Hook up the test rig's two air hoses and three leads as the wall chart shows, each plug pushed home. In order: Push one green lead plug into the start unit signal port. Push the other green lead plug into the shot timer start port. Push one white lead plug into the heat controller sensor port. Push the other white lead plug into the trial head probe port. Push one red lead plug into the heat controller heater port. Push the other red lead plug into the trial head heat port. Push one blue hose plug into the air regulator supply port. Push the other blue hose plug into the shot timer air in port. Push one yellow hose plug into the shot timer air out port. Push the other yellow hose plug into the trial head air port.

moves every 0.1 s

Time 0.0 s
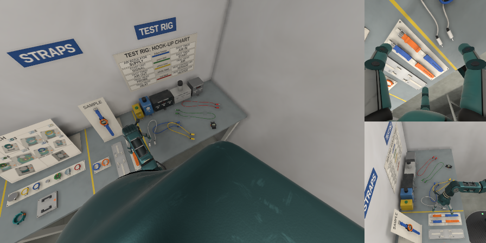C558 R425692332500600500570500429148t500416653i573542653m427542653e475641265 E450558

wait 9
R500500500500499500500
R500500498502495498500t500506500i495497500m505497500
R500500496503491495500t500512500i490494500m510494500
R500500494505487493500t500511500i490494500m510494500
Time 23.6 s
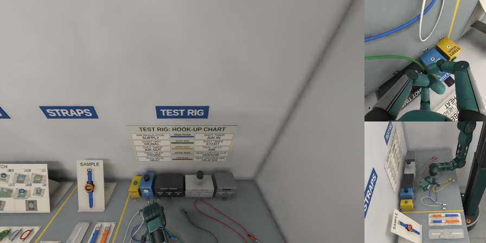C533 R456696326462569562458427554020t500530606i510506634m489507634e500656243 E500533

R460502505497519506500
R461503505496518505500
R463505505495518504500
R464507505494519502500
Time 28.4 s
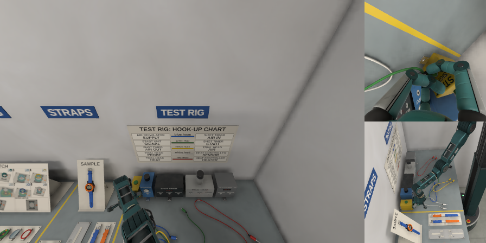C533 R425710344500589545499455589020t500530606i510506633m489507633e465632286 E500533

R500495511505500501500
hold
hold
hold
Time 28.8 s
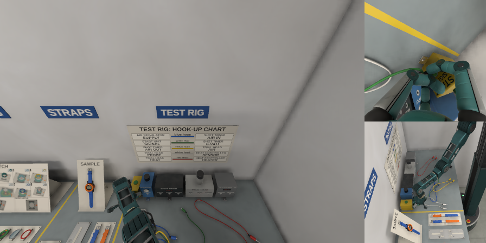C533 R425710345500588548499452588020t500530607i510506632m489507633e466634284 E500533

R500496507
R500497504
R500497501
R500498498
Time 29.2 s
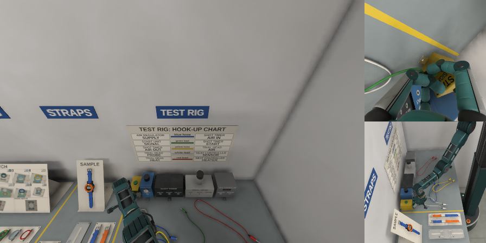C533 R425710344500588548499452588020t500530606i510506633m489507633e466635282 E500533

hold
hold
Ri500500502m500500502
R500498499501500500500i518510509m482510509
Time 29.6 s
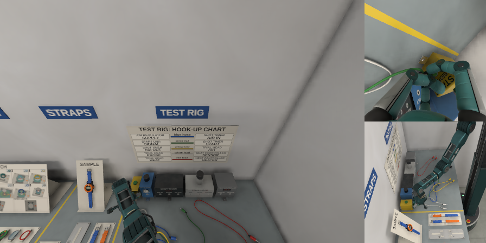C533 R425710343500587548499452587021t500530607i511506633m488507633e466635281 E500533

Ri519511510m481511510
R501501500t500500499i520512509m480511509
R501501500i500500505m501500505
Ri492495504m510494503
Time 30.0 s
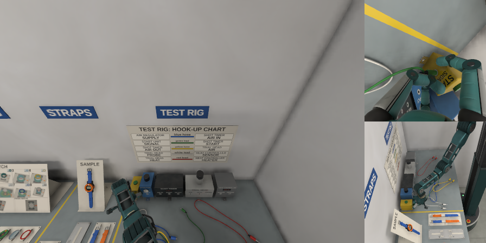C533 R425709343500587549499451587047t500530606i530517644m472516644e467636281 E500533

Rt500500501i490494504m510494504
Ri495497504m510494503
Ri498499504m503498504
Ri500500504m498501505
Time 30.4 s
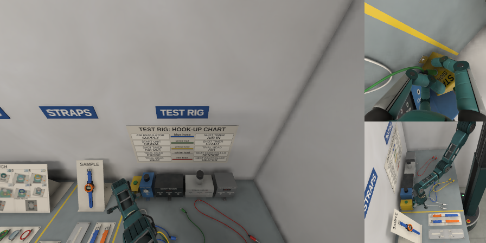C533 R425709343500587549499451587032t500530607i521512649m483510649e466636281 E500533

hold
hold
R500493495505500500500
R499485488510500500500
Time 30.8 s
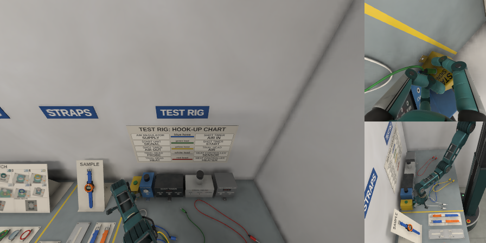C533 R425707342500585553499447585035t500530607i521512652m480512652e467637279 E500533

R499480479514500500500
R499479474516500500500i499500500
R500482474515500500500
R500485478512500500500
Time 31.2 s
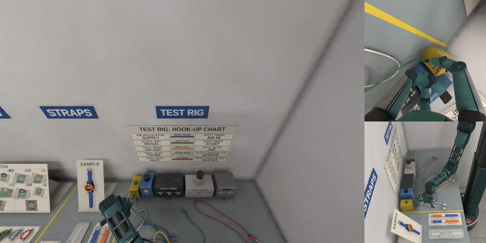C533 R425699333499573569499431573035t500530607i521512652m480512652e474647265 E500533

R500492488507501500500
R500497496503501500500
R500500500501500500500
hold
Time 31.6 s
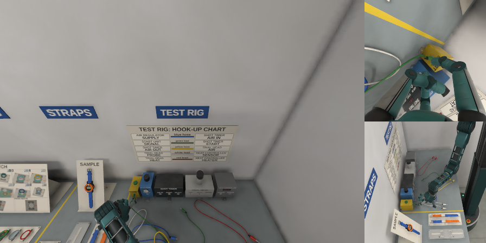C533 R425698331500570572500428570035t500530607i520512652m480512652e476649260 E500533

R501500500t500489511i499499491m501500491
R509496500502496502500t500463526i500500485m500500485
R520492499504491503500t500454527i500500486m500500486
R532490499505486503500
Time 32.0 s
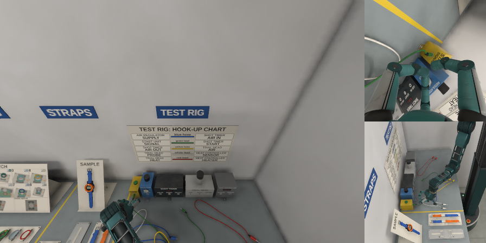C533 R430696331492567574496426567017t500492633i519511638m481511638e481651257 E500533

R539489499505483502500t500477507
R545490498504482500500
R547492498504482498500t500495501
R550496498504482496500
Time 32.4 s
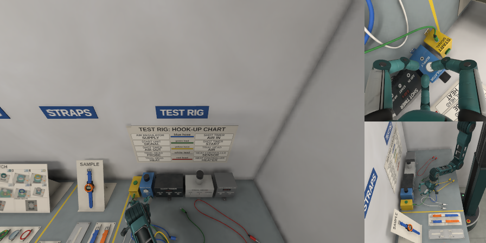C533 R447692330473563573479422560028t500477637i519511637m481511637e495655248 E500533

R552499499503482494500
R554501498501483493500
R554502499500484493500
R554505499499485494500
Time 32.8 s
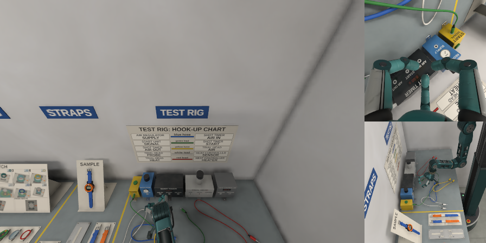C533 R469692329461565565459424551028t500477637i519511637m481511637e502656240 E500533

R554507499498486494500
R553510499497486495500
R553513500496486495500
R552516500494485497500
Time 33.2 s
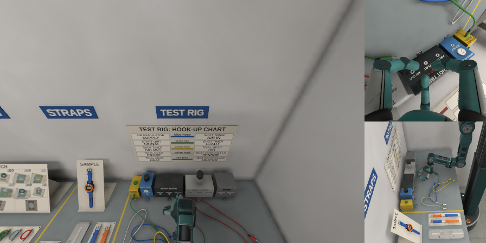C533 R491696328453570553445429544028t500477637i519511637m481511637e502656240 E500533

R549519500493485498500
R540518501493488500500
R530515501493491500500
R516509501495495500500
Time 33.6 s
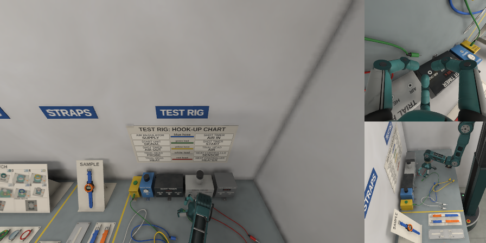C533 R505703328444574538439433541028t500477637i519511637m481511637e506655250 E500533

hold
hold
hold
R500500500500500500500
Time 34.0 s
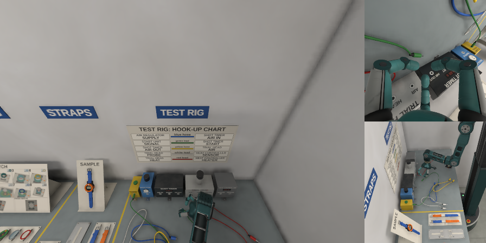C533 R506704328445574537438433541028t500477637i519511637m481511637e507655252 E500533

Rt500502506
Rt500511510
Rt500519501
Rt500528487
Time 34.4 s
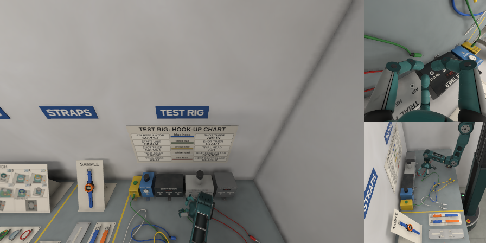C533 R506704328444574537438433541019t500491643i519511637m481511637e506655252 E500533

Rt500529479
Rt500526477
Rt500522477
Rt500515482
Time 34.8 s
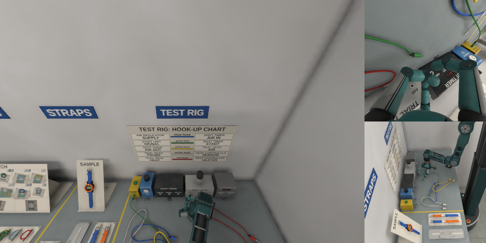C533 R506704328444574537438433541029t500524614i519511637m481511637e506655252 E500533

hold
Rt500503495
hold
hold
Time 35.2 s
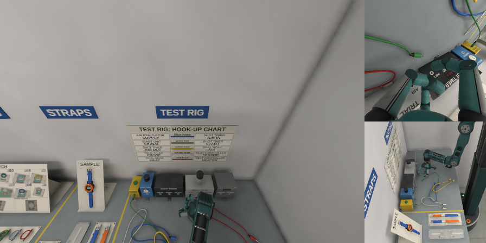C533 R506704328444574537438433541033t500529606i519511637m481511637e506655252 E500533

R500505500497500495500
R500510500493500490500
R500514501491500486500
R500515501490500485500
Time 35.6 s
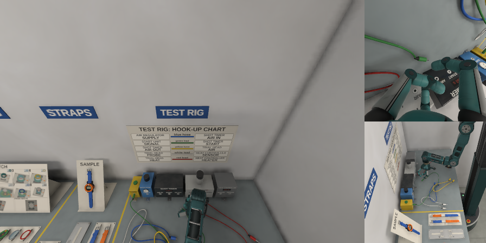C533 R506708328456585530430447547033t500529606i519511637m481511637e506655254 E500533

R501516501490500485500
R501516500490500486500
R500518500493500490500
R500519500497500495500
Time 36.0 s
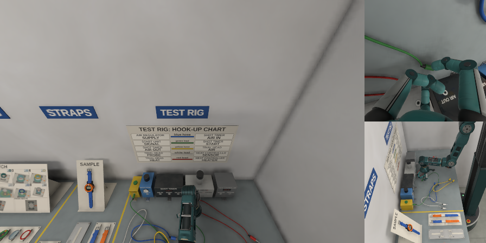C533 R507716328471594519422465552033t500529606i519511637m481511637e504653260 E500533

R500513500499500498500
hold
hold
hold
Ri490494503m510494503
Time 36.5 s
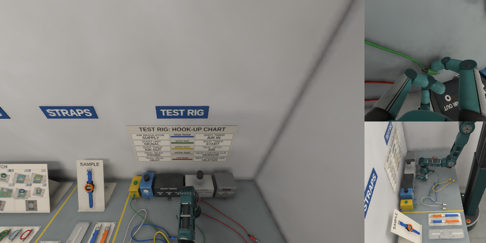C533 R507718328472594519422466552033t500529606i519511637m481511637e504653261 E500533

Ri486492495m514492495
Ri485491492m515491491
Ri484491485m514492487
Ri484491484
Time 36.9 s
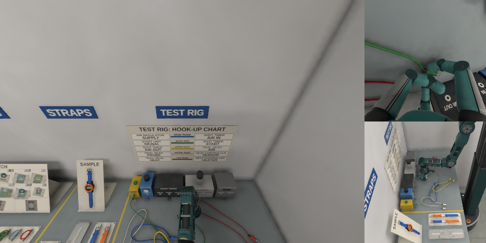C533 R507718328472594519422466552021t500529606i511507636m488507636e504653261 E500533

hold
Ri484491484
hold
Rt500500499
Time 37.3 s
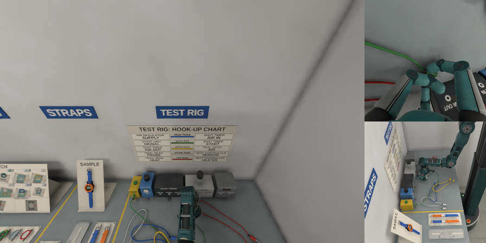C533 R507718328472594519422466552020t500529606i511506634m488507635e504653261 E500533

hold
hold
R500491500503500504500
R500482500506501509500
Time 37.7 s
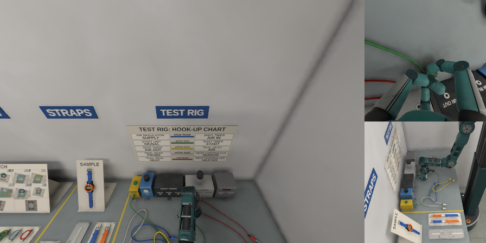C533 R507717328470593520422464552020t500529605i511506634m488507634e504653260 E500533

R499475500509502512500
R497472500511503513500
R493475500511508510500
R488481500509513505500
